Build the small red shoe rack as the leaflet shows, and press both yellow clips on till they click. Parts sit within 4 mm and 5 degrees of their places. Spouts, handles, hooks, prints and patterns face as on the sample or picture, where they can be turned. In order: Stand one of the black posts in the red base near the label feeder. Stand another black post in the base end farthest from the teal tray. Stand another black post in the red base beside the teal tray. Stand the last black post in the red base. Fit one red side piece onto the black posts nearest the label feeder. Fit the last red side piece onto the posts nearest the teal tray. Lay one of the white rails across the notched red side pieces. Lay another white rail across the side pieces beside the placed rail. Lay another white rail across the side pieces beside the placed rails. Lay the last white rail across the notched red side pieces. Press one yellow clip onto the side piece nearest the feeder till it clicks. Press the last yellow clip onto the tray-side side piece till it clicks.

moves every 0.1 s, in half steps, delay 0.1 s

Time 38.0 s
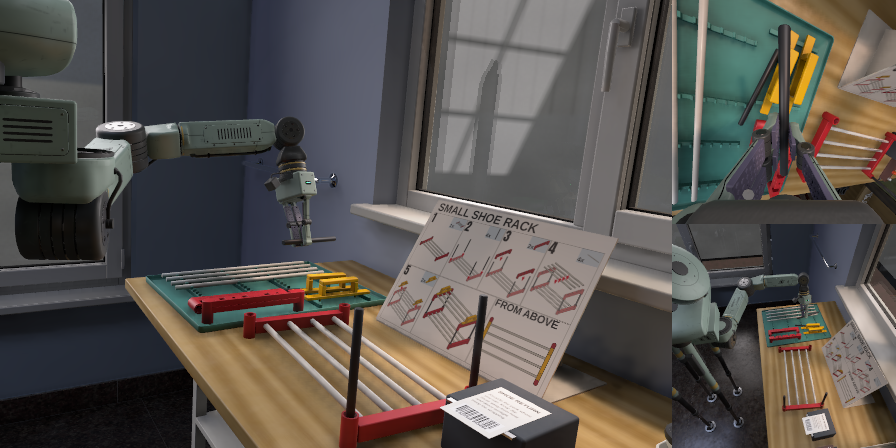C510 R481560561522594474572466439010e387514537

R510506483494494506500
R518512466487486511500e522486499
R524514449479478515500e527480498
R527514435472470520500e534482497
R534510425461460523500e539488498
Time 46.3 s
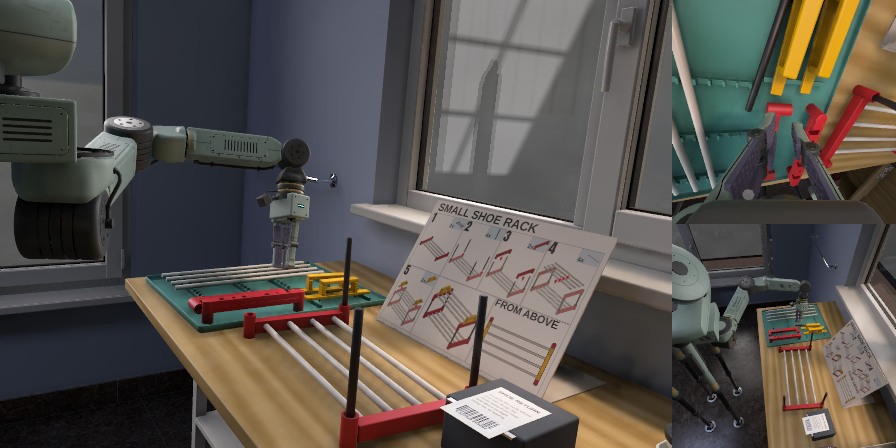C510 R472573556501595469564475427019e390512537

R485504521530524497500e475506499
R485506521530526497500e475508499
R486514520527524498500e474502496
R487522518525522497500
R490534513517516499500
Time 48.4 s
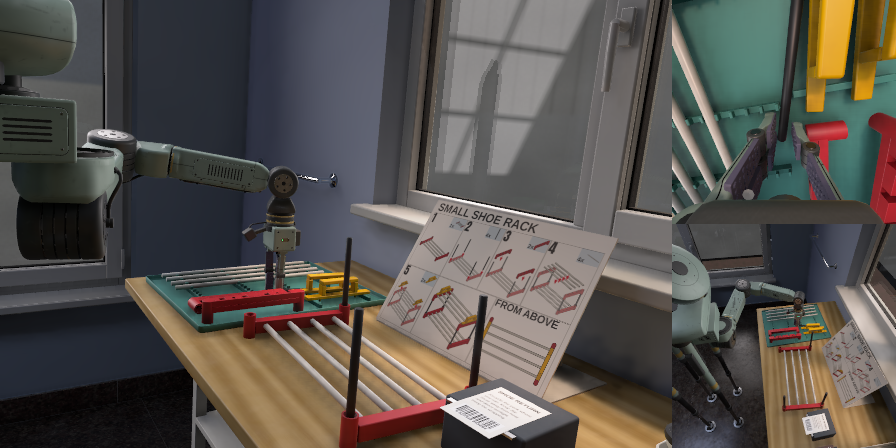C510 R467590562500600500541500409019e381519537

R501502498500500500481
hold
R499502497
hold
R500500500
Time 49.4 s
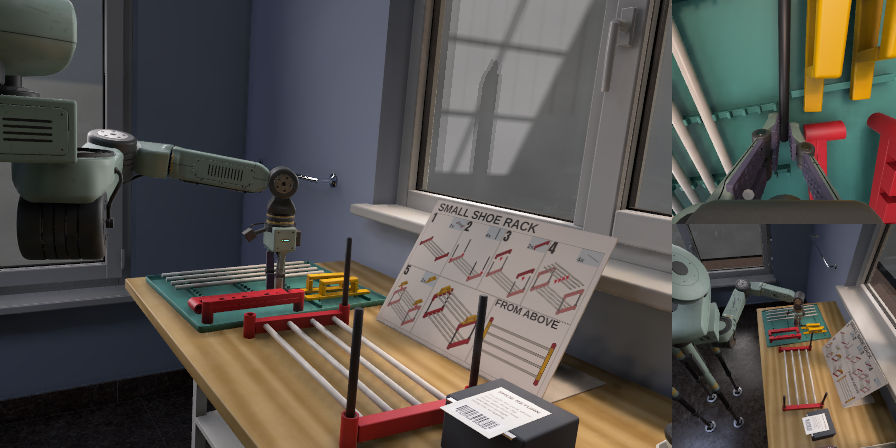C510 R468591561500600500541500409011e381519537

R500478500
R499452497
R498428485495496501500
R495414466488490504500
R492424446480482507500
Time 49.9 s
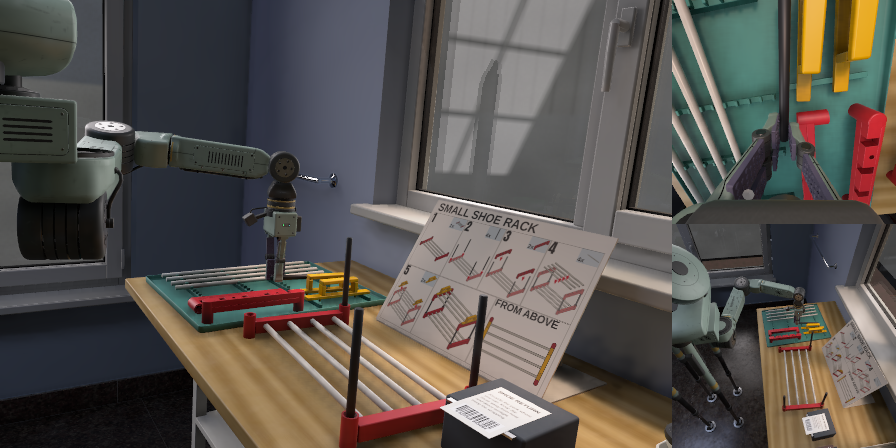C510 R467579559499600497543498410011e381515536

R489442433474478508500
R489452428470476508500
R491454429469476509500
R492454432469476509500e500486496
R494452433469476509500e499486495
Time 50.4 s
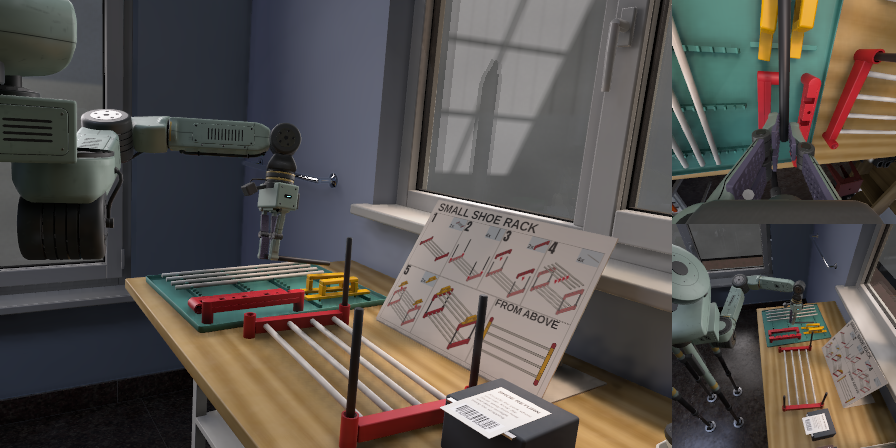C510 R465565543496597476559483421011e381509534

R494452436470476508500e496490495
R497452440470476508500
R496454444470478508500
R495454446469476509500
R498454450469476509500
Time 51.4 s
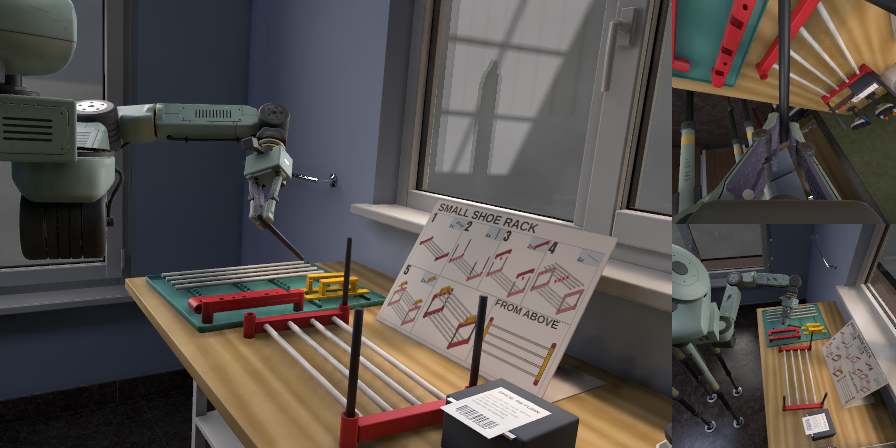C510 R464540513505569428589464471011e375505532

R502486489492494502500e494500499
R501496498497498501500e498500499
Re498500499
hold
R498500499500500500500
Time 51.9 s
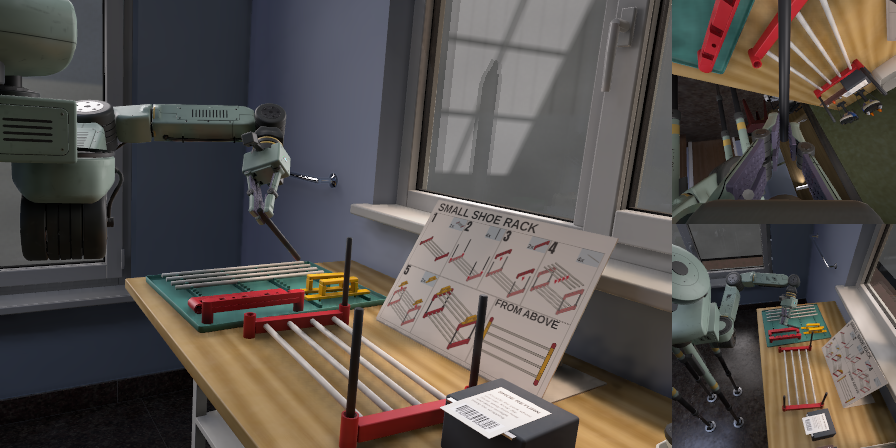C510 R464538511507565424590463477011e373506531

R498502492491496504500
R496506479471490513500
R493510465450484526500
R492506455431480538500e490578520
R492498458422482544500e487590518
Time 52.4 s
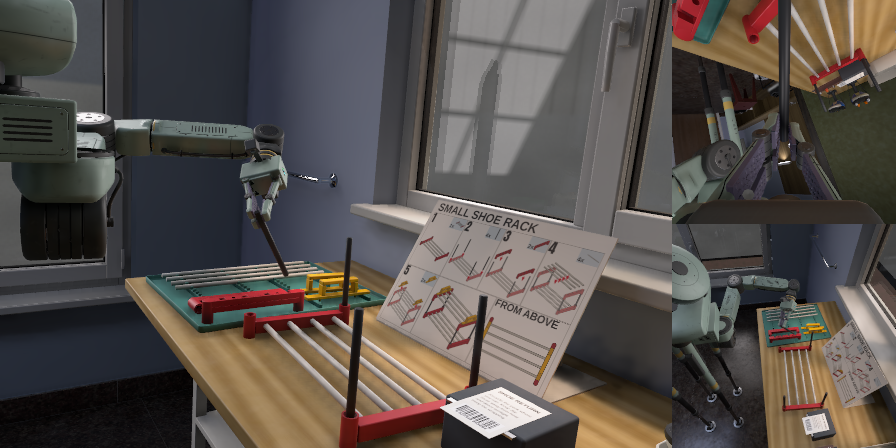C510 R463539506507544410596472494011e373511533

R494492471429488541500e490582513
R496492484449494530500e491562507
R500494493474498517500e498532503
hold
R500500500
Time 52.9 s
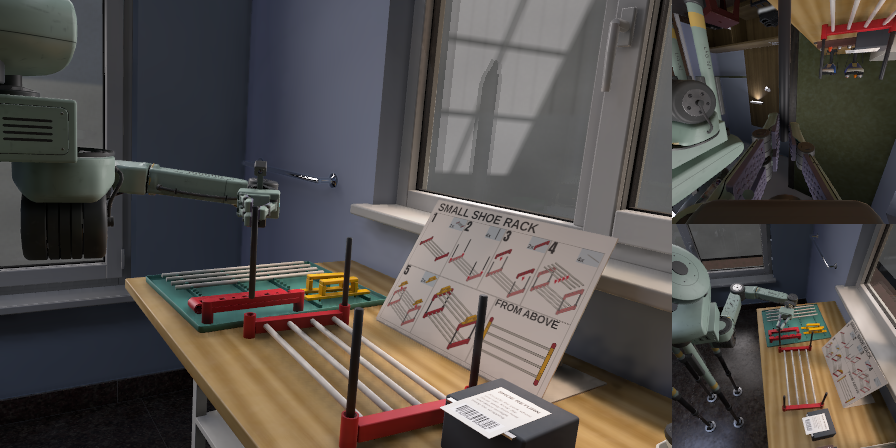C510 R462537500509500400600500509011e370529536

hold
hold
R500516500
R500532500
R500538500
R500536500e503516502
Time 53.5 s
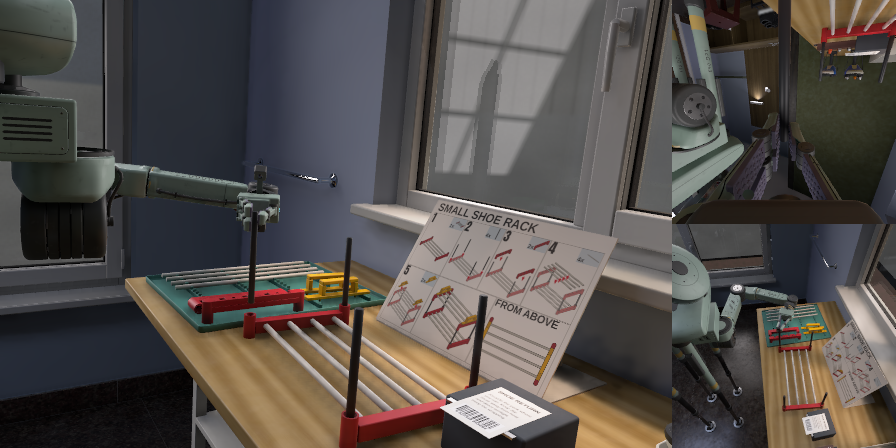C510 R462541500509500400600500509011e370531536

R500530500e502510501
R500524500e502510501
R500516500e500504500
hold
hold
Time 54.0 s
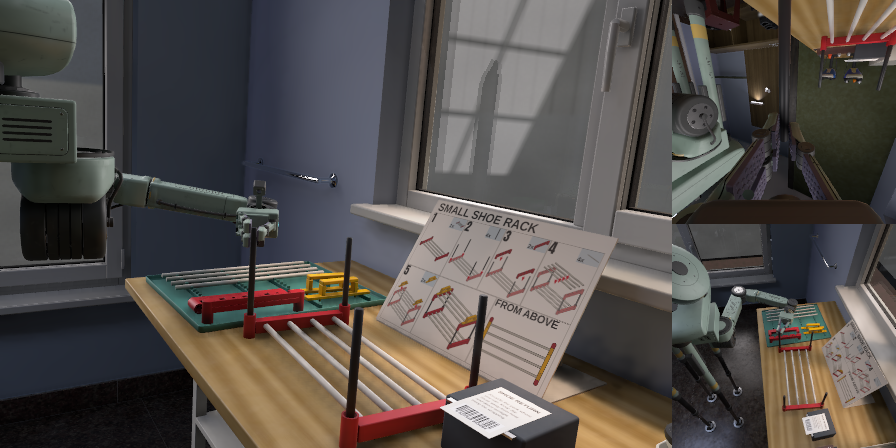C510 R461547500509499400600500509011e371535536

hold
R500516500
R500526500
R502532501504500500500
R503532499
R501534498
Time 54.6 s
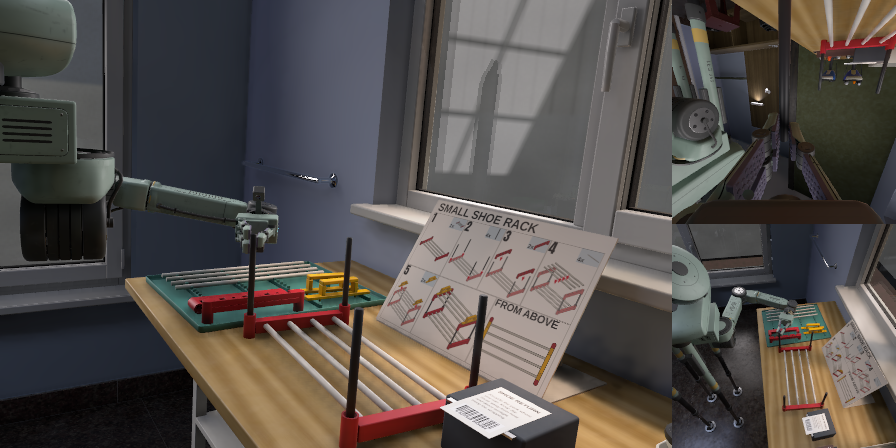C510 R461550500509499400600500509011e371537536

R500532500504500500500
hold
R502524501
hold
hold
R502512501504500500500e502492501
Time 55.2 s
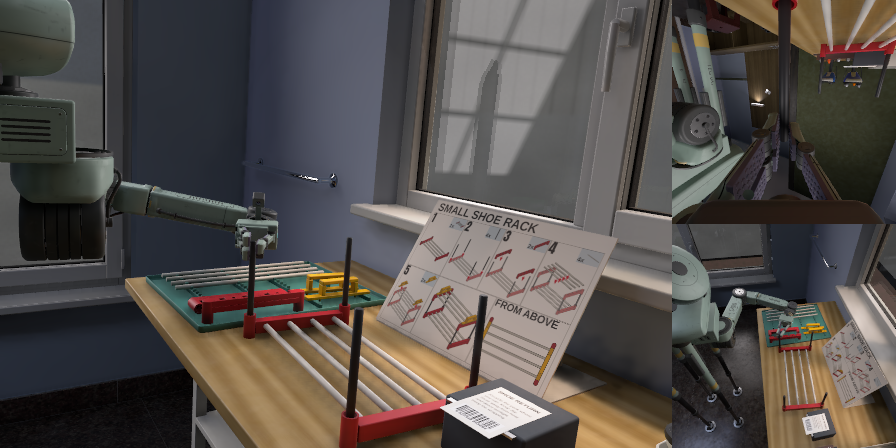C510 R461553500509499400600500509011e371539537

R501504503502500501519
R501502503
hold
hold
hold
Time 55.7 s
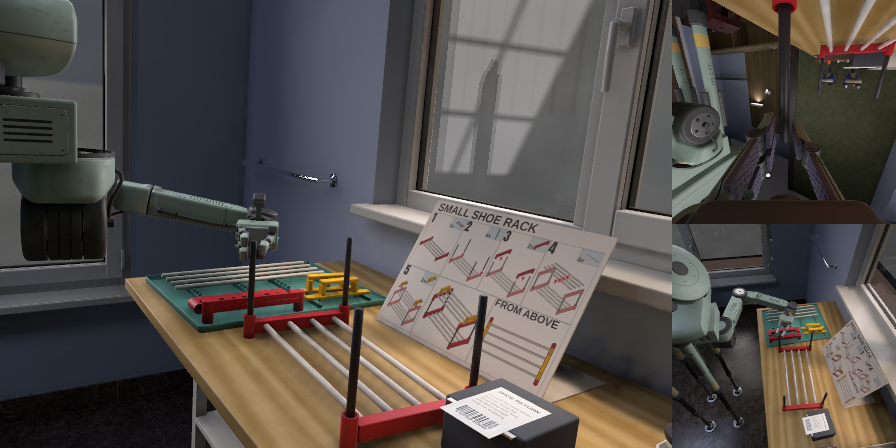C510 R462554500509500400600500509025e371538537

hold
hold
hold
R499494521
R498490543501502498511
R495492551510506495500
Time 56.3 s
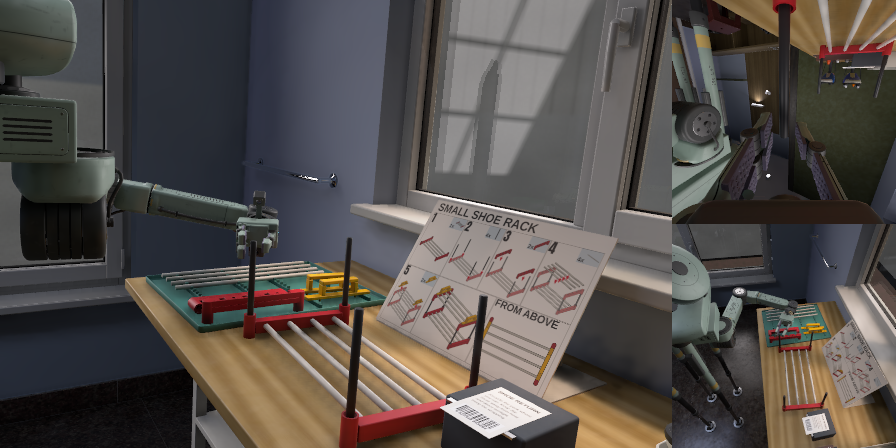C510 R461553503509500400600500509030e371537537

R497498545521512489500e528478508
R500504528527516486500e531468507
R499512513530518485500
R499514506530518485500
R499512509531518484500
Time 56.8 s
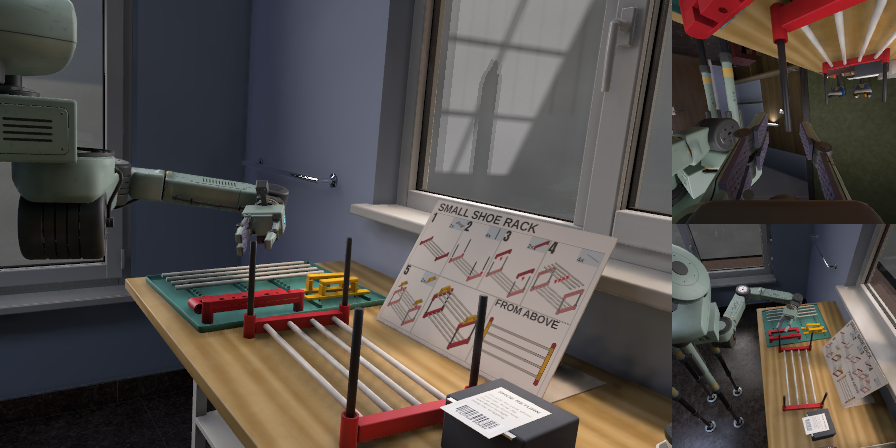C510 R460554512497521402599489495041e378532538

R499512509531518484500
R499512509531518484500
R500512507530518485500e514470499
R500514507530518485500
R500512507531518484500
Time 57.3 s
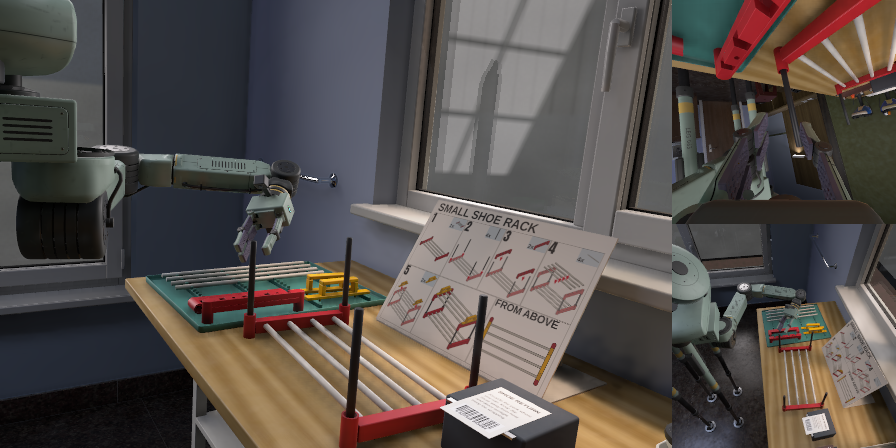C510 R460557514487549414594479474041e382526539

R499512509531518484500
R499512509531518484500
R499512509530518485500
R501512510530518485500e497470493
R501512510531518484500
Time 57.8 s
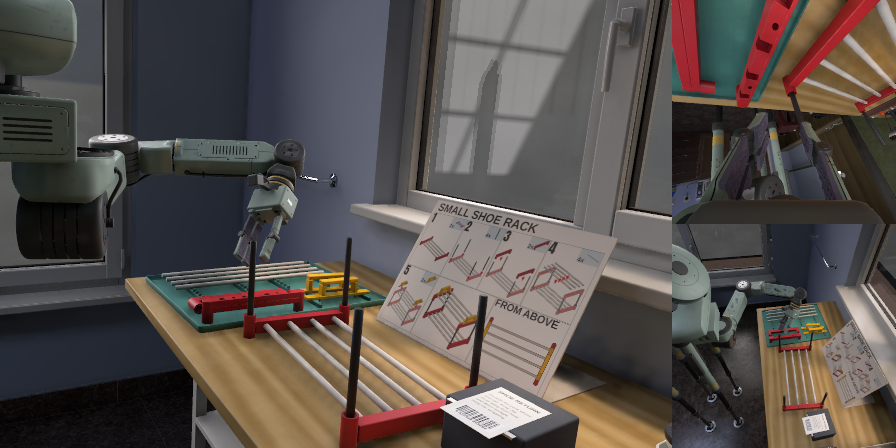C510 R460560516483571431586477454041e383521538

R501510510531518484500
R501510510530516485500
R501512510531516484500
R501512510531518484500
R501510510531518484500
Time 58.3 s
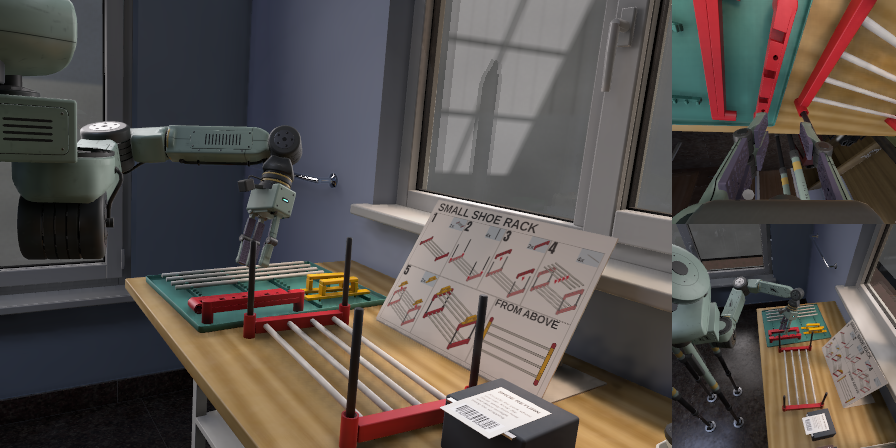C510 R461563518485589457574481435041e380515536

R501510510530518485500
R501510510530518485500
R501512510530518485500
R501518510530516485500e476490490
R502526508527514486500e475496492
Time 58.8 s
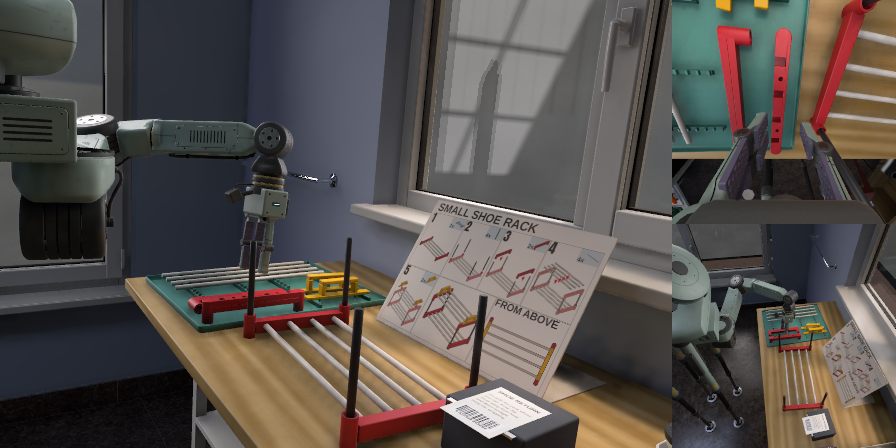C510 R461566521493599486559493420041e375512534

R501538505518510490500e483508497
R499544502e490514501
R500528500501502498500e496512502
R500510500
hold
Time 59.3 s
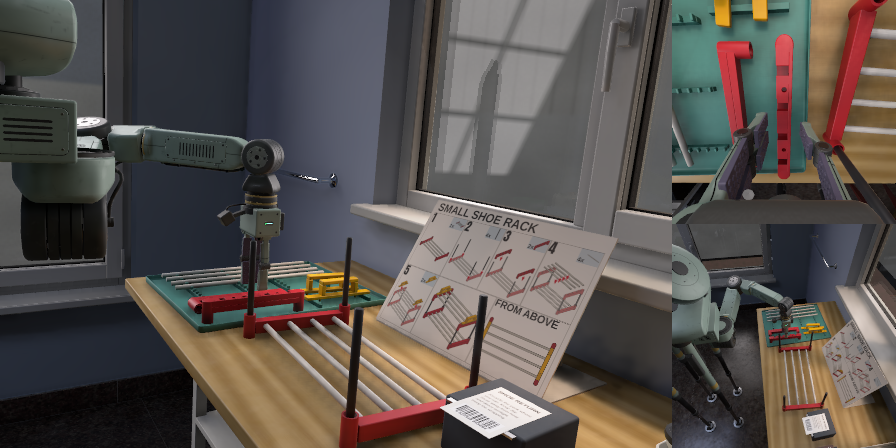C510 R461575522500600500553500415041e371514533

hold
hold
R500516500
R500530500
R500538500
R500536500
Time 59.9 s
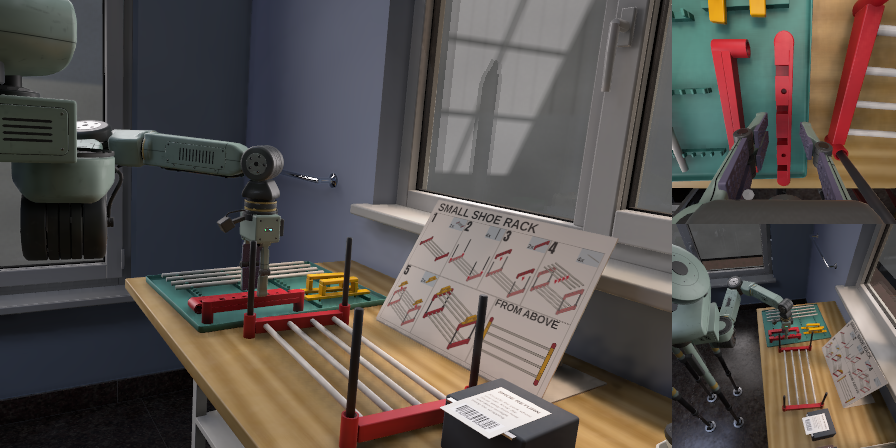C510 R461579522500600500553500415041e371515534

R500534500
R500530500
R500518500
R500506500
hold
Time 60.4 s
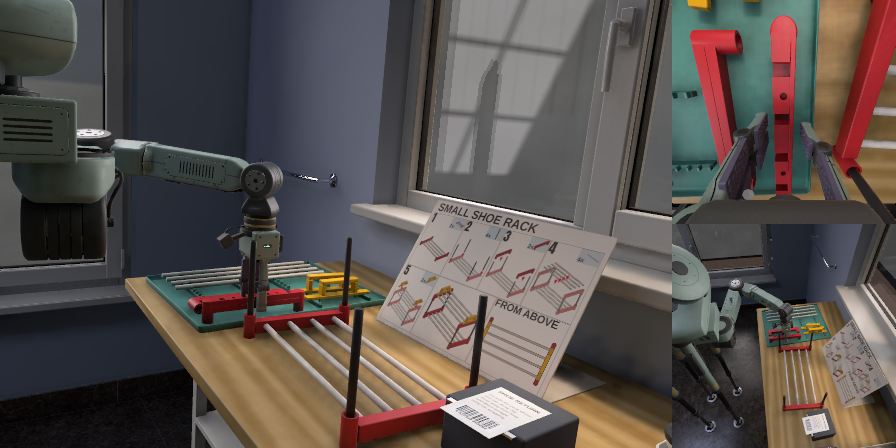C510 R461586522500600500553500415041e372519535

R500500500500500500460
hold
hold
hold
hold
hold
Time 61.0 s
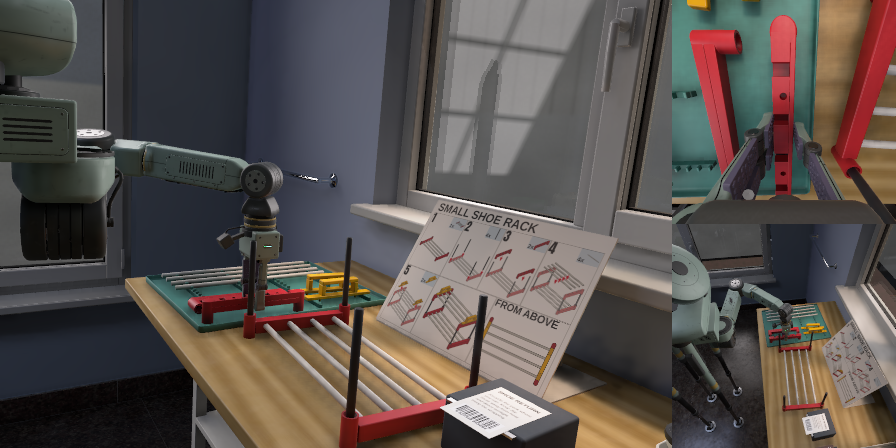C510 R461586522500600500553500415021e372519535

hold
hold
hold
hold
hold
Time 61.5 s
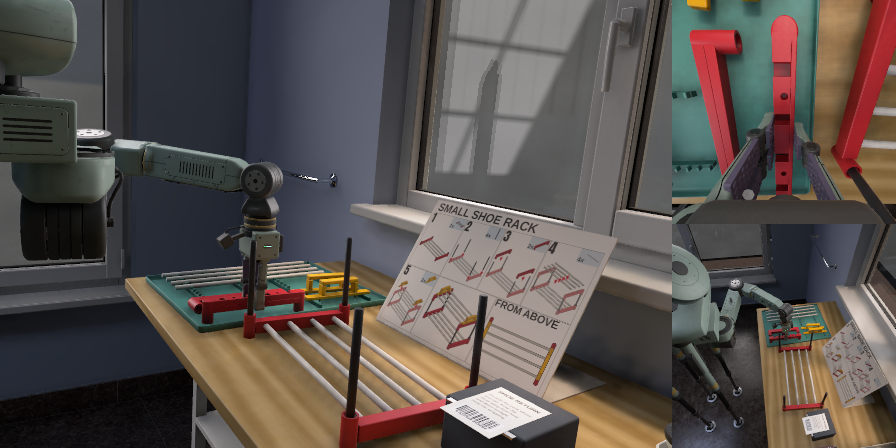C510 R461586522500600500553500415020e372519535

hold
R500478500
R500452500
R502422497
R506404490
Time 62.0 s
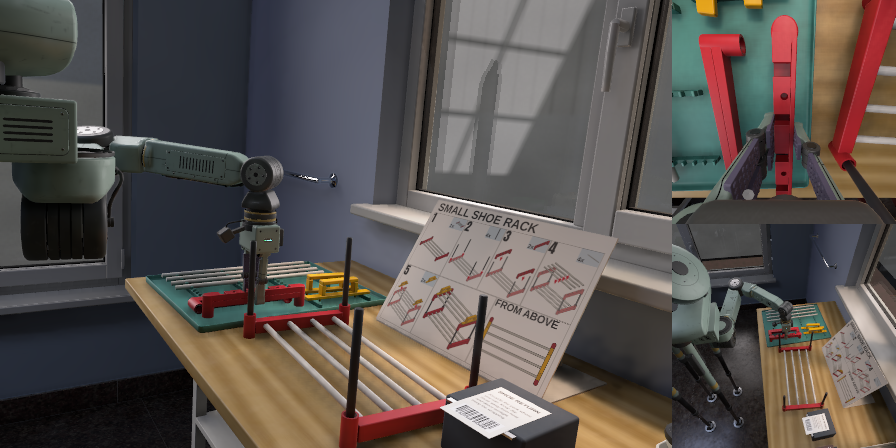C510 R461581522500600500553500415020e371517534

R509394485
R511392481
R515394479499502502500e522446487
R517394475e525444485
R523402465500502500500e534448486
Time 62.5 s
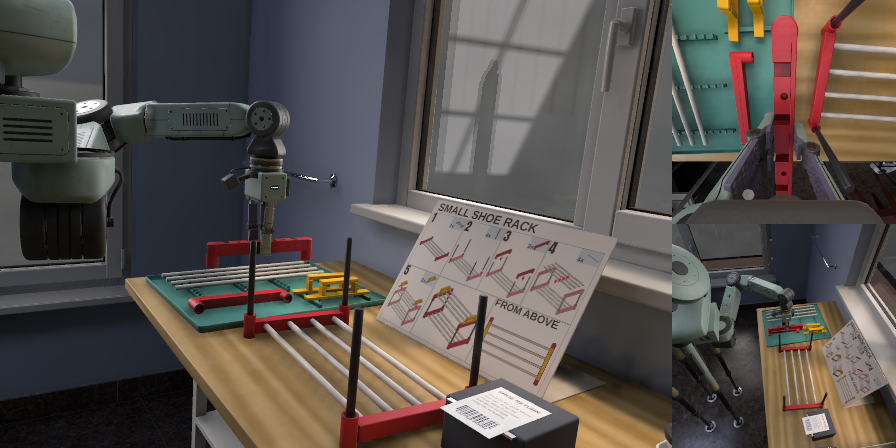C510 R464554518500600500552500415020e375504531

R533412452e547456488
R545434433500502500500e571478503
R552458421e581486504
R558480416e590494505
R562492409498502499500e597498502
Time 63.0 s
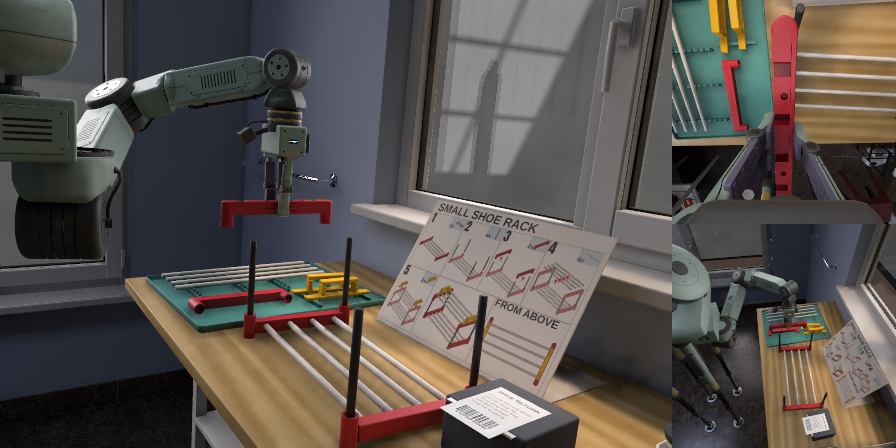C510 R473533504500600500551501414020e390494530

R562500409e603508499
R562502409e606508491
R563502407
R559500409500502500500e600498474
R559500409e605508470
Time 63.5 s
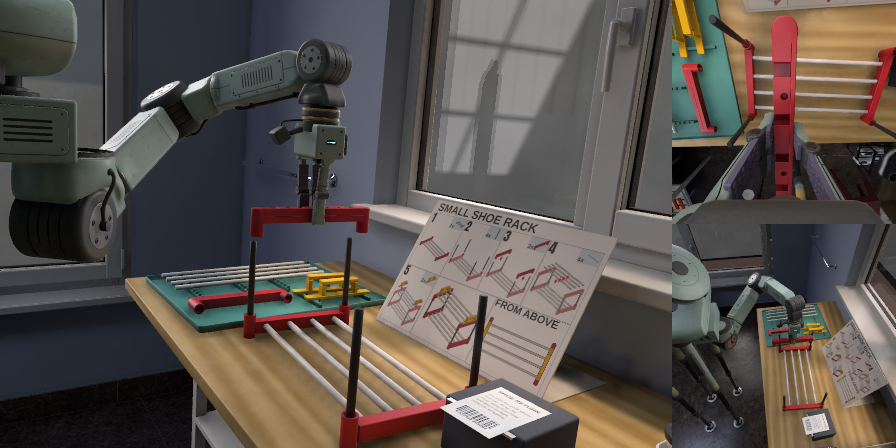C510 R490533480499600500550500413020e418494528

R561502411
R561500411499502497500e593504453
R561500411e596514448
R561502411498502499500
R562502409
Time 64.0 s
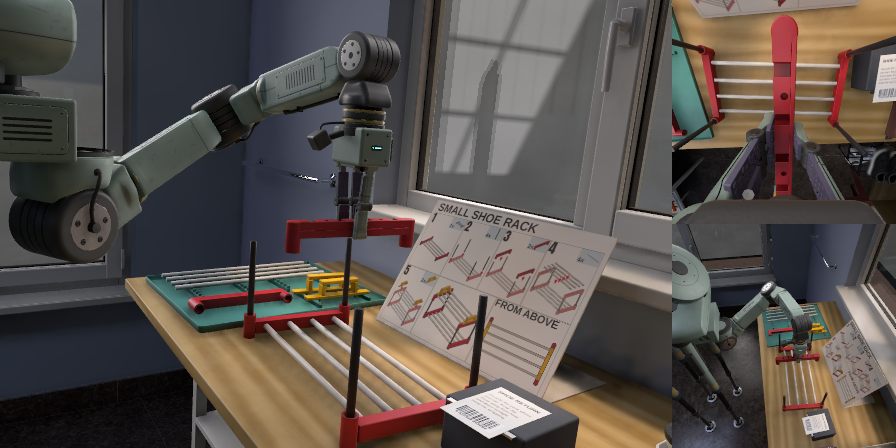C510 R507533456500600500549500413020e445496516

R561498406499502497500
R562498409
R560500412
R556504419498502499500
R538518444
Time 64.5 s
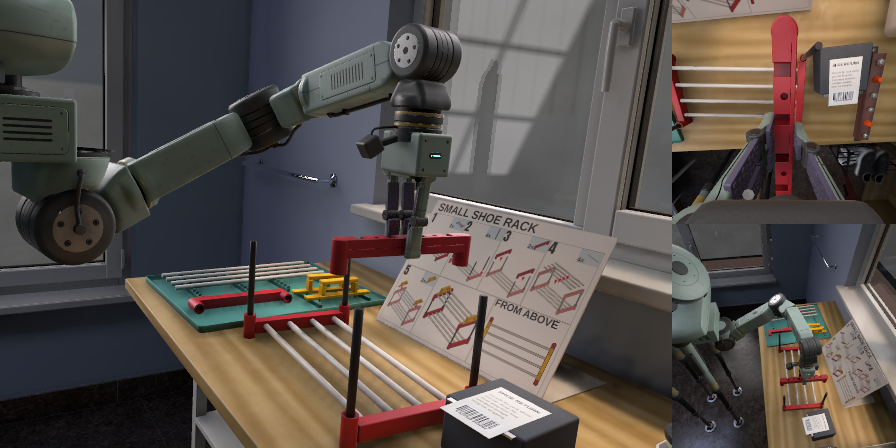C510 R522533434499600500548500412020e465495496

R522530471
R509524493
hold
hold
R500498500
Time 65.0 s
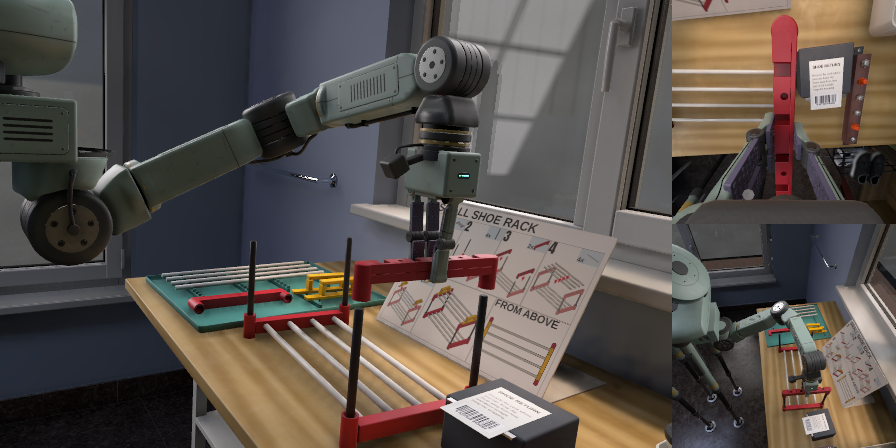C510 R529538424500600500547500412020e471497489

hold
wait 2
R499514502
R498528503502500501500
R501534503
R500532500
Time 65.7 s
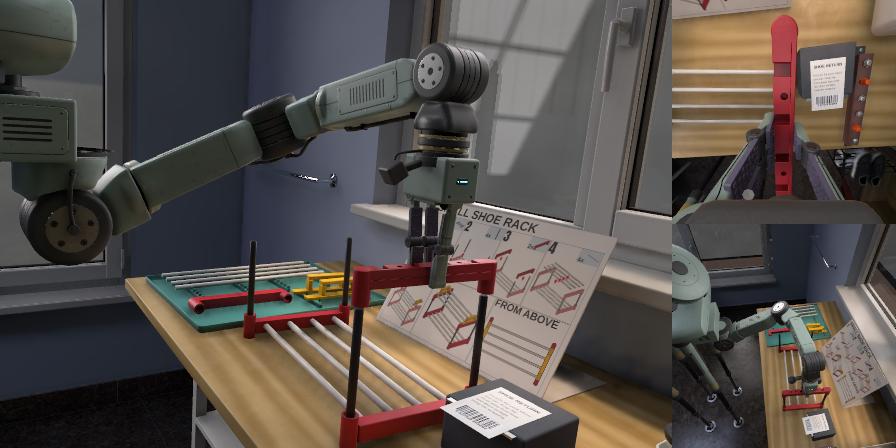C510 R529540424500600500547500412020e471498490

R500532500
R504538500500500500500
R504532500
R502520501
hold
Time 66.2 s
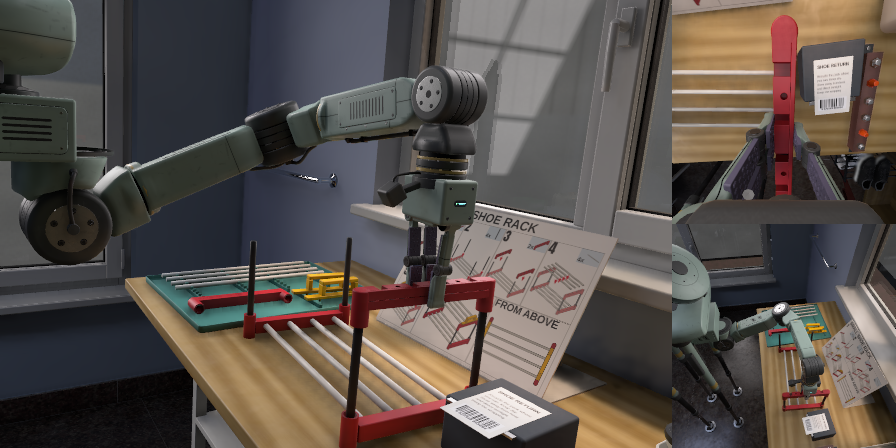C510 R529546424500600500547500412020e471501491

hold
R500508500
R500504500500500500518
R500502500
hold
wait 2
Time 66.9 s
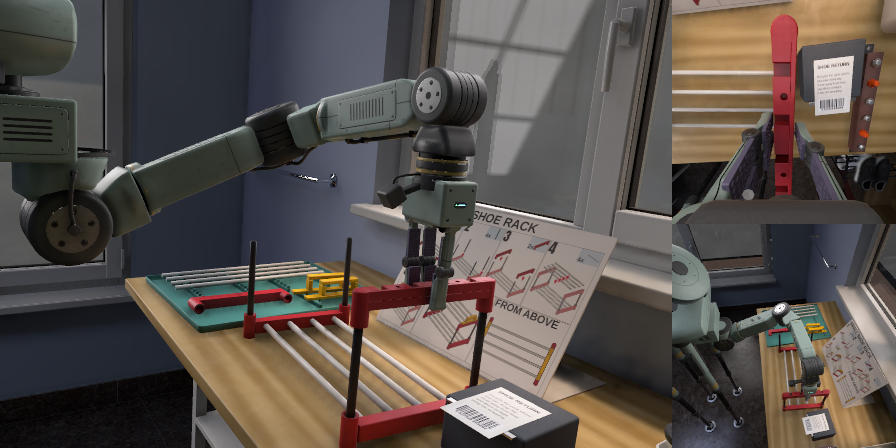C510 R529546424500600500547500412028e471501491

hold
hold
hold
R500478500500500500496
R498456503
R485446521
